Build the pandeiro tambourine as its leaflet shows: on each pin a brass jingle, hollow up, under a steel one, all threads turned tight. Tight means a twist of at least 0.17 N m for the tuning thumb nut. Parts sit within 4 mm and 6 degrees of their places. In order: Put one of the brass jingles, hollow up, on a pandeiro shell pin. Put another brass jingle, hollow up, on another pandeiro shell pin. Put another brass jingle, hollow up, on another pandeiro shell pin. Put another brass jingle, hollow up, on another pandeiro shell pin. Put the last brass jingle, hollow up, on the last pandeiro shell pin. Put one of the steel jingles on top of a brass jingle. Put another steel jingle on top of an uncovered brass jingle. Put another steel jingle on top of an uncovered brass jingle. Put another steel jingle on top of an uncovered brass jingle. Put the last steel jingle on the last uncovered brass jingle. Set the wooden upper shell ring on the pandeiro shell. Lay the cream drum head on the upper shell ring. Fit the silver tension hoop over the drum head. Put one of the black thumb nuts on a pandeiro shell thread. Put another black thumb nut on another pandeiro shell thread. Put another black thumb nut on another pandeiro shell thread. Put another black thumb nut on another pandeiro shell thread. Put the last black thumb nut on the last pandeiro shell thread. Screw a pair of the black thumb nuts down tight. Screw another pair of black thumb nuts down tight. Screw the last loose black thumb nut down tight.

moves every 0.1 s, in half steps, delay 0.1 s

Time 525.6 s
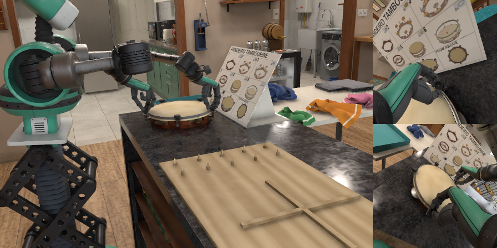C518 R452600606504600501595496532008t510539622i523559624m507565624r490541559l478540554e462539521 L522600606503600502423503436015t512469624i523436626m506443624r490457556l478458551e437549645

Rt506477503r500500504 Lt500501500i499498500m500497500
Rt502488501m500503500r500500502l500500502 Lt501505500i499494500m500490500r500501502l500501501
R500500500t500498500m501500500r500500502l500500502 Lt502511500i500491499m500484500r500502504
Rt499503500m500499500 Lt502509501i501494500m500488501r500501503l501502505
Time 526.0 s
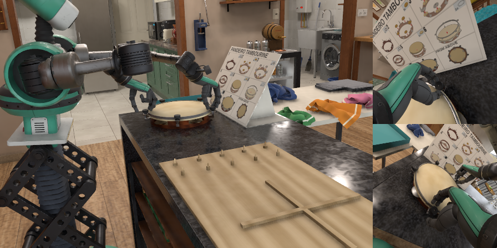C518 R452601606503600501595497532041t516517625i524572625m506574625r490541565l478540558e462539521 L522600606503600502423503436024t513473624i522431626m506436624r490458557l478459552e437549645

Rl501500501 Lt502505501i501498500r500501506l501501504
Rt499502500
Lr500500504l500500502
Lr500500502
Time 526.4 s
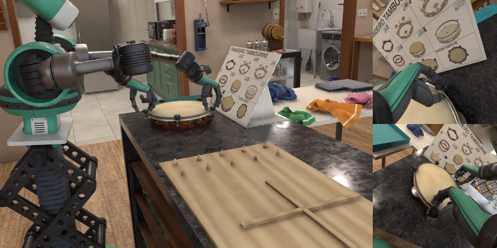C518 R452601606503600501595496532037t515520624i524572625m506573625r490540566l479539559e462539521 L522600605503600502423503436038t515480625i523427625m506427625r490459563l479460556e437549645

Lr500500502l500500502
hold
Ll500500502
R500494500 L500496500
R500474500 L500478500
R500454496 L497458501
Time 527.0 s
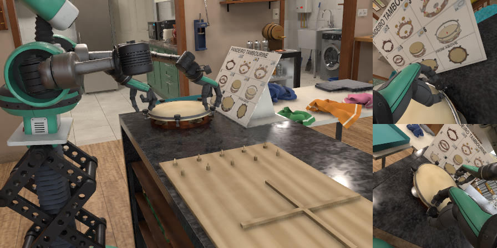C518 R452600606503600501595497532037t515520624i524572625m506573625r490540566l479540559e462539521 L522600606503600502423503436038t515480625i523427625m506427625r490459565l478460559e437548645

R503446486500502500500 L490450506500502500500
R509450471 L481450514500504500500
R525462446500504500500e495478434 L461460529500506500500
R542470423499506502500 L445472543499508502500
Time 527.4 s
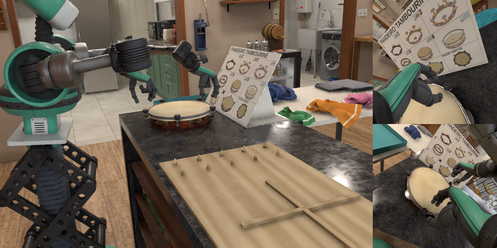C518 R454589602504600501595496531037t515520624i524572625m506573625r490540566l479540559e462535516 L519590608503600502422504437038t515480625i523427625m506427625r490459565l478460559e436545648

R557474406499508502500 L428474556499512502500e451484594
R564472396499508502500 L414472565499514502500
R564472392497508501500 L407472570499516502500
R563474393497508501500 L407472570500516504500
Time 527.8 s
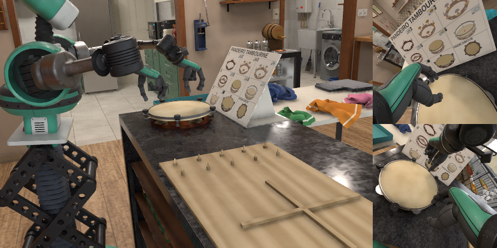C518 R466583581502600501597498525037t515520624i524572625m506573625r490540566l479540559e458534493 L503584620503600501417503445038t515480625i523427625m506427625r490459565l478460559e426542667

R565474394499508502500e442506395 L409472571500514504500
R564472392499508502500e435504403 L409474571500514504500
R557470388500508500500e430512411 L409474571500516504500
R543470384498508499500e422514423 L409472571499516502500
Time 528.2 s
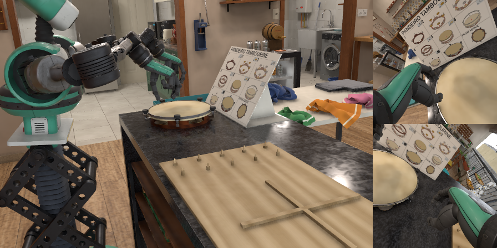C518 R480578558501600501598499520037t515520624i524572625m506573625r490540566l479540559e445535470 L483578635502600501411502454038t515480625i523427625m506427625r490459565l478460559e407542686

R521472379497508501500 L409472571499514502500
R501472377499510502500 L410472569500514504500
R489476380499510502500 L414474565500514504500
R487476390 L424476559499514502500
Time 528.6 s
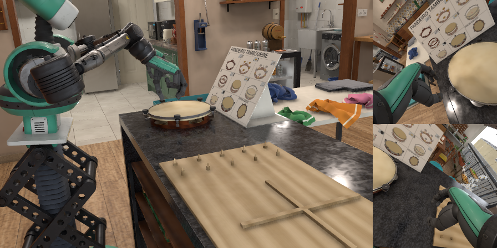C518 R484572532501600501599499513037t515520624i524572625m506573625r490540566l479540559e426539453 L464572650501600500407501464038t515480625i523427625m506427625r490459565l478460559e381542696

R488482418497504501500 L444482544499510502500
R492488448499504502500 L464488528499506502500
R499496477 L485496515
hold
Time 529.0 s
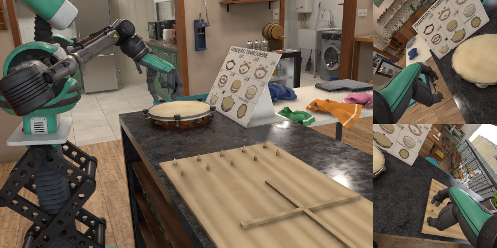C518 R481568516500600501599500510037t515520624i524572625m506573625r490540566l479540559e410543446 L453569658501600499405501470038t515480625i523427625m506427625r490459565l478460559e362543697

R502500501
hold
R498498499
hold
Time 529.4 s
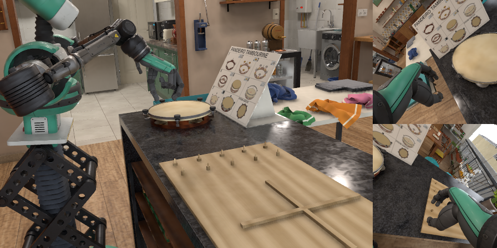C518 R482568516500600500599500510037t515520624i524572625m506573625r490540566l479540559e410543446 L453569658500600499405500470038t515480625i523427625m506427625r490459565l478460559e361543697

hold
hold
hold
hold
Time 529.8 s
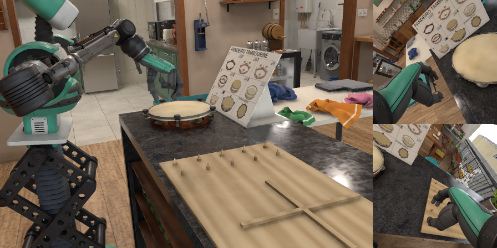C518 R482568516500600500599500510037t515520624i524572625m506573625r490540566l479540559e410543446 L453569658500600499405500470038t515480625i523427625m506427625r490459565l478460559e361543697

hold
hold
hold
hold
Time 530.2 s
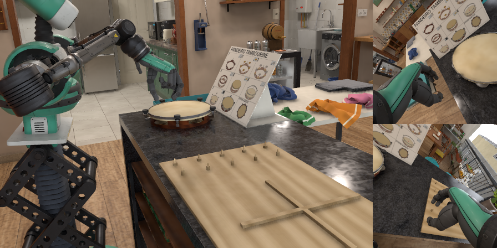C518 R482568516500600500599500510037t515520624i524572625m506573625r490540566l479540559e410543446 L453569658500600499405500470038t515480625i523427625m506427625r490459565l478460559e361543697

hold
hold
hold
R500500500
done
